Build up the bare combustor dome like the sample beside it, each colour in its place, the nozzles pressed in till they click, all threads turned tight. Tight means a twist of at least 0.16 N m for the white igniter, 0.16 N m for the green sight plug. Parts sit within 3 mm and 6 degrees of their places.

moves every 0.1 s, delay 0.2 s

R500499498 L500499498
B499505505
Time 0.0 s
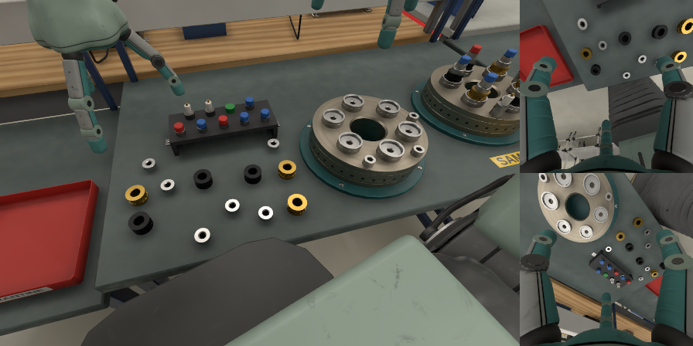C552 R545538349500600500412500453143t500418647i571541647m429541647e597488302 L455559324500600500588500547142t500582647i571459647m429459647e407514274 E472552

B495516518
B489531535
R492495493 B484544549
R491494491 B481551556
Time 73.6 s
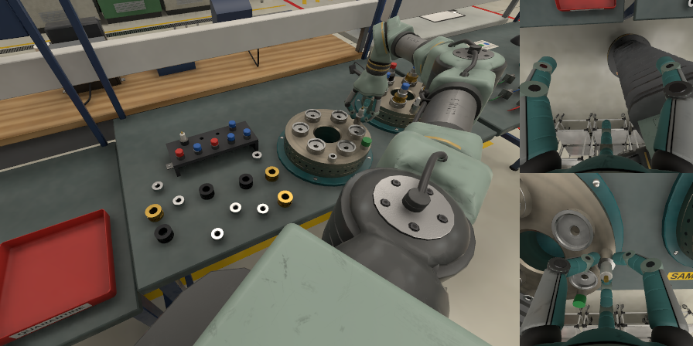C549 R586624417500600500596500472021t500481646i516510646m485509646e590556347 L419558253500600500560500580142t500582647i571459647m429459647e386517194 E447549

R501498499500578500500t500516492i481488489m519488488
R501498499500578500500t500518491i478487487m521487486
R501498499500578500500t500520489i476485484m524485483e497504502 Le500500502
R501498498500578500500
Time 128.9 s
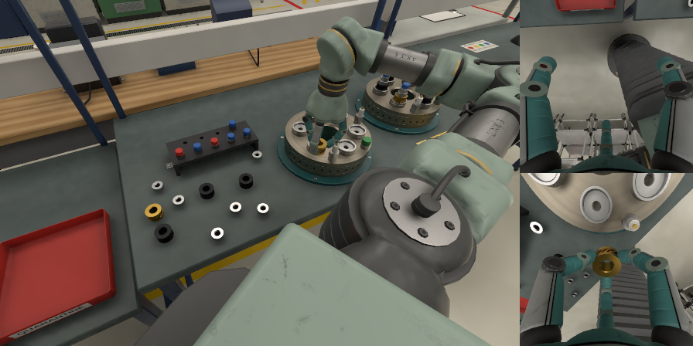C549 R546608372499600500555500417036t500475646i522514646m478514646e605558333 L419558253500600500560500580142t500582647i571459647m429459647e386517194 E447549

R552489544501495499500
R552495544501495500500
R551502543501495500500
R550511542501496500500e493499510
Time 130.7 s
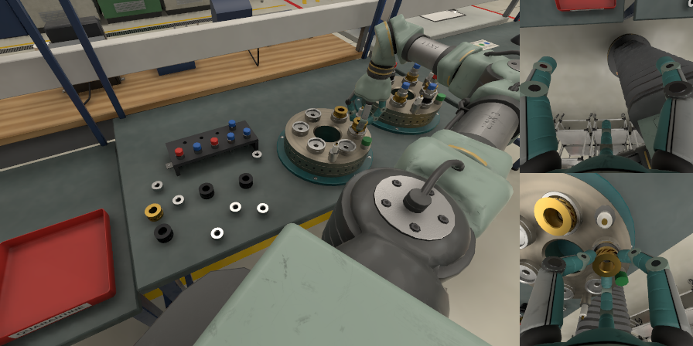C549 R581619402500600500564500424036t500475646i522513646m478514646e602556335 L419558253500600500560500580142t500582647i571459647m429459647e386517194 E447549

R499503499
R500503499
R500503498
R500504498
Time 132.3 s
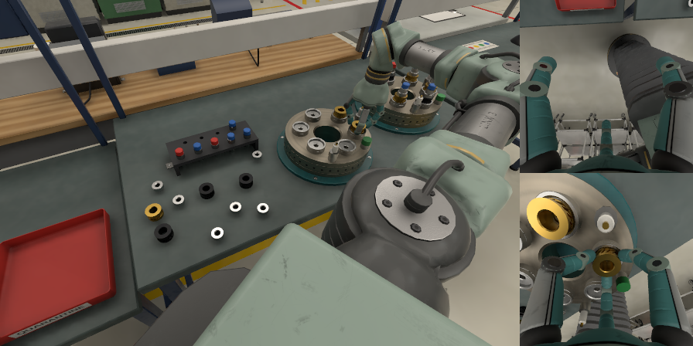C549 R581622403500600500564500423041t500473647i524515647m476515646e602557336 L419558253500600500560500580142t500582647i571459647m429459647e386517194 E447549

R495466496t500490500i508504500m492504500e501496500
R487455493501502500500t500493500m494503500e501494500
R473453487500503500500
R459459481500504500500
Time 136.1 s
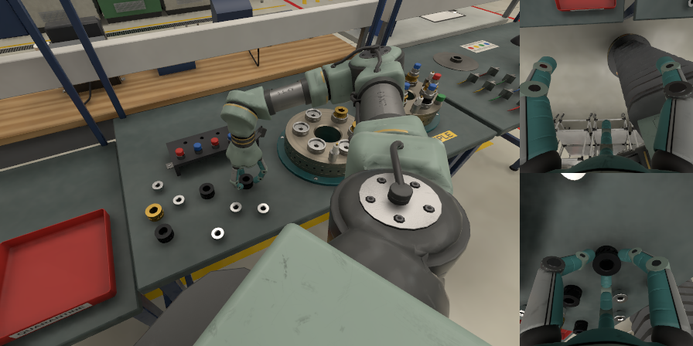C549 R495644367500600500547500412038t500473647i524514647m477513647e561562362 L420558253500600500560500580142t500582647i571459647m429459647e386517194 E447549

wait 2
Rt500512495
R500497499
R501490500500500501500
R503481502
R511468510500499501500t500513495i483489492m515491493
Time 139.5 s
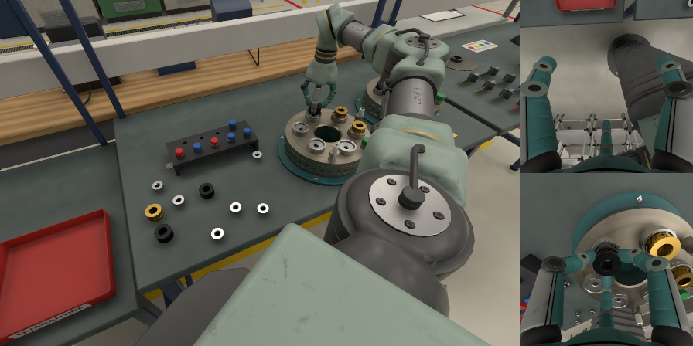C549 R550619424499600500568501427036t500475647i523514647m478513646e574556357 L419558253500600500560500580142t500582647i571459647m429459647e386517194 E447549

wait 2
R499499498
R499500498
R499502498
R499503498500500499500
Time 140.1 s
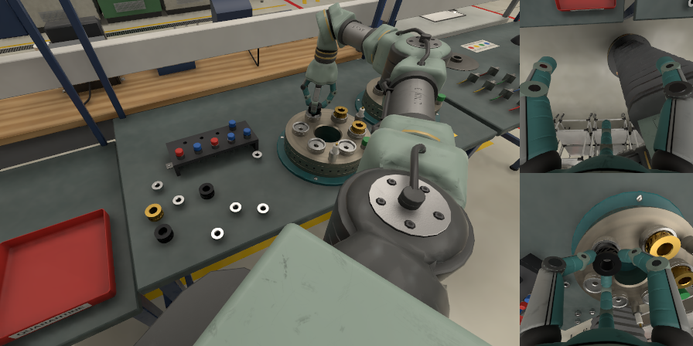C549 R549619424499600500568501427036t500475647i523514647m478513646e574556357 L419558253500600500560500580142t500582647i571459647m429459647e386517194 E447549

R500503498
R500503498
R500503498
R500503498
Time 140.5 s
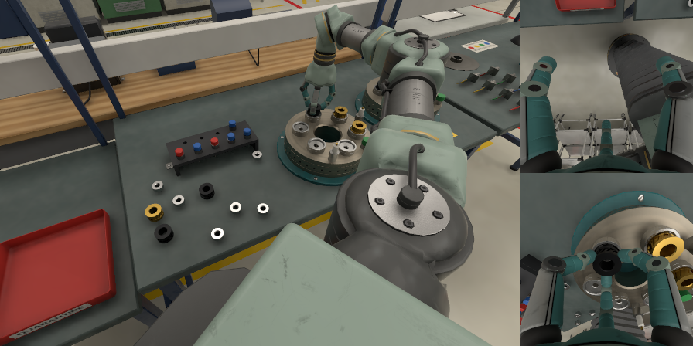C549 R549621424500600500568500427036t500475647i523514647m478513646e573556357 L419558253500600500560500580142t500582647i571459647m429459647e386517194 E447549

R500502498
hold
hold
Ri480485489m519489490
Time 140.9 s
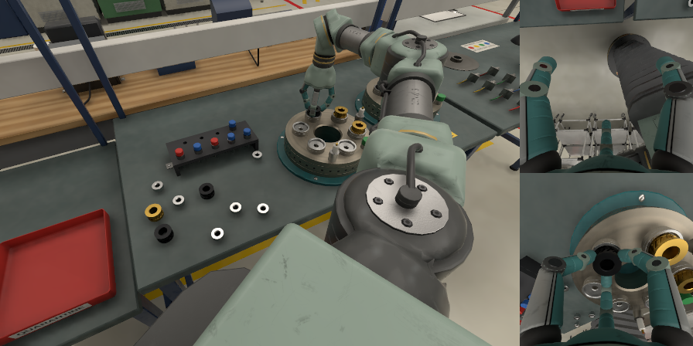C549 R549622424500600500568500427036t500475647i523514647m478513646e573557357 L419558253500600500560500580142t500582647i571459647m429459647e386517194 E447549

hold
hold
R500499499t500509497i489492496m510494496
R500500499t500501500i499500500m500499500
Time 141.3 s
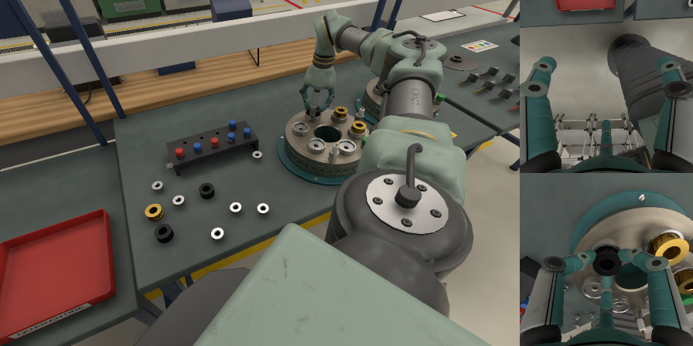C549 R549622424500600500568500427036t500475647i524513647m478513646e573557357 L419558253500600500560500580142t500582647i571459647m429459647e386517194 E447549

Rt500498500i501501500m499501500
R501497498t500497500i502501500m498501500
R501490498t500496500i503501500m497502500
R500481498t500492500i507504500m493504500
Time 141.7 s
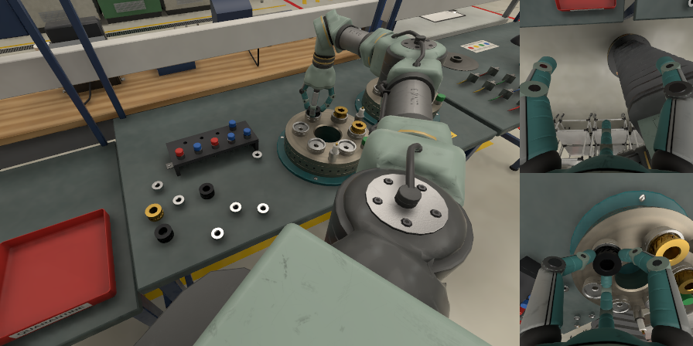C549 R549623424500600500568500427040t500473647i525515647m477514647e573557357 L419558253500600500560500580142t500582647i571459647m429459647e386517194 E447549

R495466494t500491500i507504500m491505500
R488455488500501500500
R476453478500503500500m496502500
R464460469500504500500
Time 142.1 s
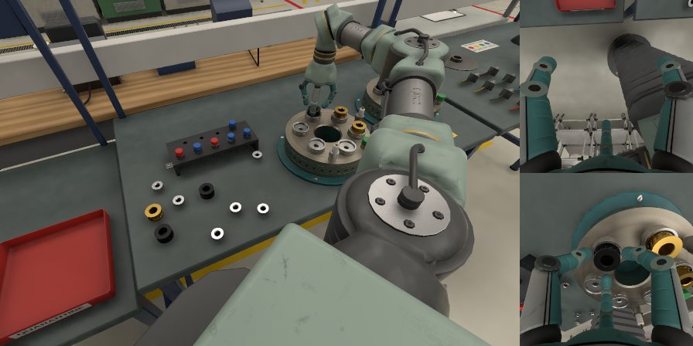C549 R548616423500600500568500427056t500464647i531518647m470518647e574555356 L419558253500600500560500580142t500582647i571459647m429459647e386517193 E447549

R455472462500505500500
R450483458500505499500
R448493456500505500500
R447500455500504500500
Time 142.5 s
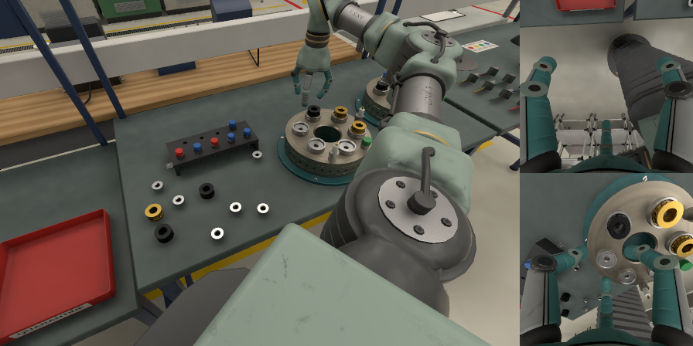C549 R537604414500600500565500424060t500462647i533519647m467519647e577553356 L419558253500600500560500580142t500582647i571459647m429459647e386517194 E447549

R447506455500504500500
R447510455499504500500
R447513456499505501500
R448516456499505501500
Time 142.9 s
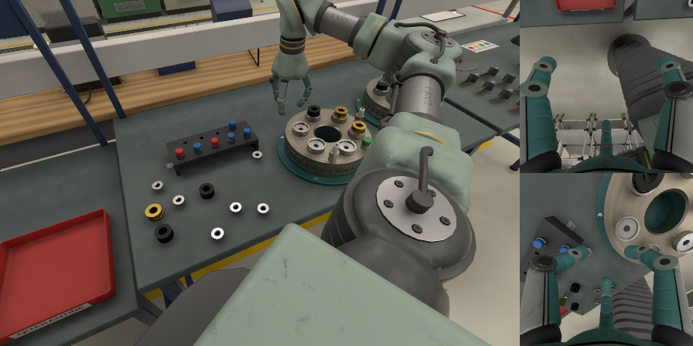C549 R520605400501600501561500421060t500462647i533519647m467519647e574554357 L420558253500600500560500580142t500582647i571459647m429459647e386517194 E447549

R449518457500505501500e473504512
R449520457500505500500e470504513
R450522457500504500500
R450524458500504500500
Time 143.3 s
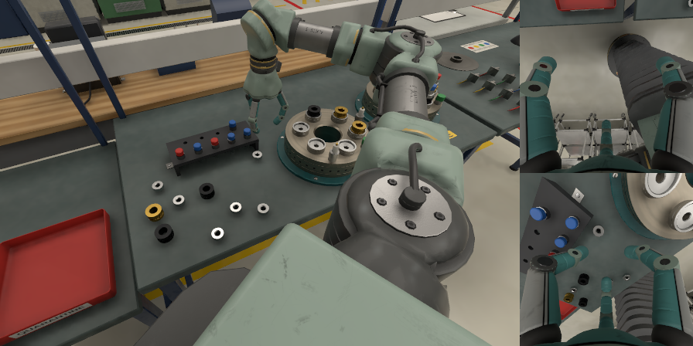C549 R502611386500600501557500418060t500462647i533519647m467519647e567555360 L420558253500600500560500580142t500582647i571459647m429459647e386517194 E447549

R451526458500505501500
R452528459500505501500
R453531460499505501500
R455533462499504500500
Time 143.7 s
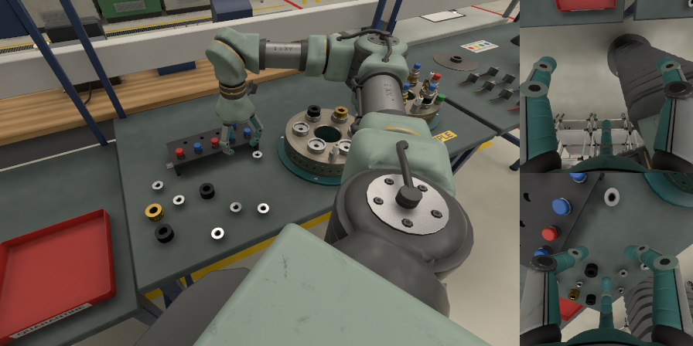C549 R486619373501600501553500415060t500462647i533519647m467519647e554559364 L420558253500600500560500580142t500582647i571459647m429459647e386517194 E447549

R460534466500504500500
R467533472
R478528480500502501500
R487522487
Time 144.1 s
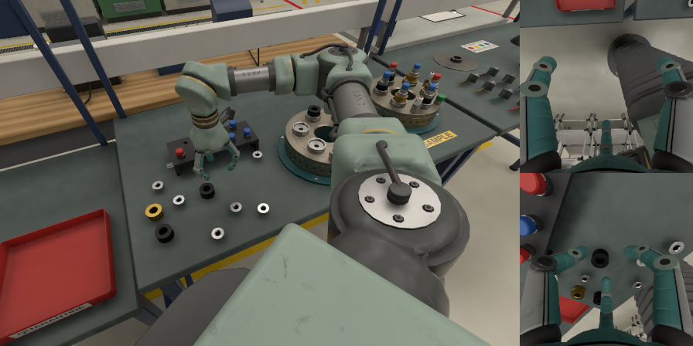C549 R472630361501600500548500412060t500462647i533519647m467519647e540566365 L420558253500600500560500580142t500582647i571459647m429459647e386517194 E447549

R494513493
hold
hold
hold
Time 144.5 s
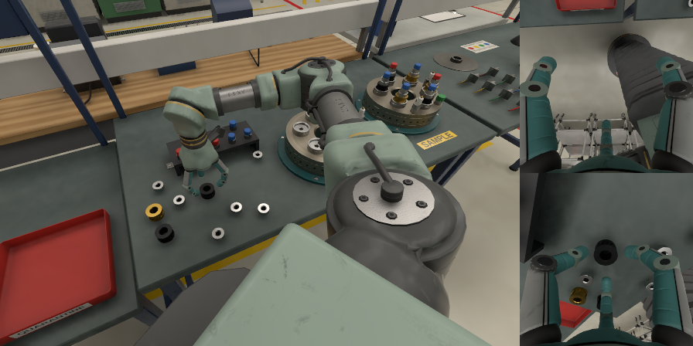C549 R467637357500600500547500412060t500462647i533519647m467519647e537570365 L420558253500600500560500580142t500582647i571459647m429459647e387517194 E447549

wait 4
R501499500
hold
hold
hold
R500505498t500505500i496498500m504498500
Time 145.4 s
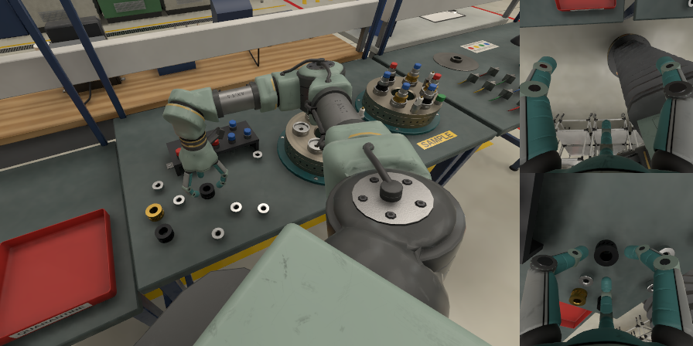C549 R467638357500600500547500412060t500462647i533519647m467519647e537570365 L420558253500600500560500580142t500582647i571459647m429459647e386517194 E447549

R500511498t500506500i495497500m505497500
R500515498t500506500i495497500
R501514498t500506500i495497500m505497500
R501510498t500506500i495497500m505497500
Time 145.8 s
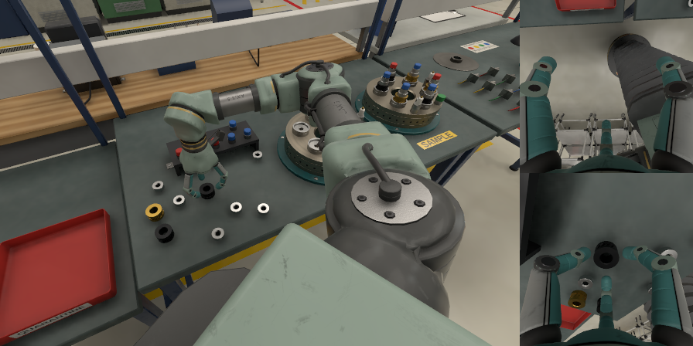C549 R467641357500600500547500412050t500468647i529516647m471517647e536571365 L420558253500600500560500580142t500582647i571459647m429459647e386517194 E447549

R500506498501500500500t500506500i495497500
Rt500501500i495497500m505497500
R500501498i499499500m505497500
Rt500502499i497499499m501499499
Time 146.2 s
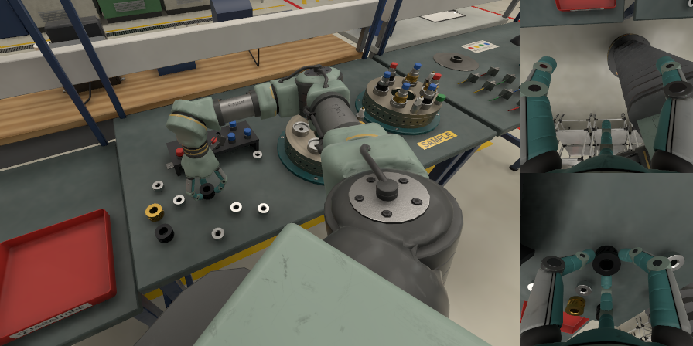C549 R467644357500600500547500412040t500473647i525514647m476514647e536573364 L420558253500600500560500580142t500582647i571459647m429459647e386517194 E447549

Rt500510497i490495496m508496497
Rt500515495i483491493m513493494
Ri484491493m514492494
hold
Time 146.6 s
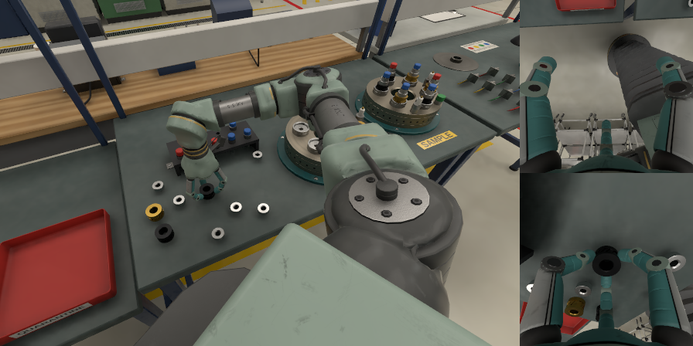C549 R467644357500600501547500412037t500475647i523514647m477513646e536573364 L420558253500600500560500580142t500582647i571459647m429459647e386517194 E447549

Ri485489493
R501494499m514492494
R502486500
R508473501500499500500
R518460504500497500500
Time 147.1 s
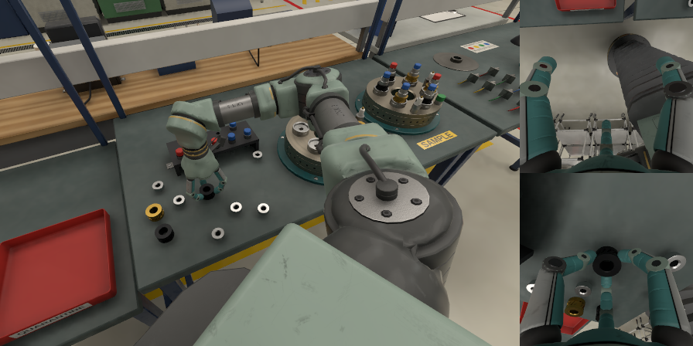C549 R467644357500600501547500412037t500475647i523514647m477513646e536572364 L420558253500600500560500580142t500582647i571459647m429459647e386517194 E447549

R530452507500494500500
R542451509500490500500t500514494i483489491m516491492
R550454511500488500500t500515494i481487490m518489491
R555459512500487500500t500517493i479486489m520488490
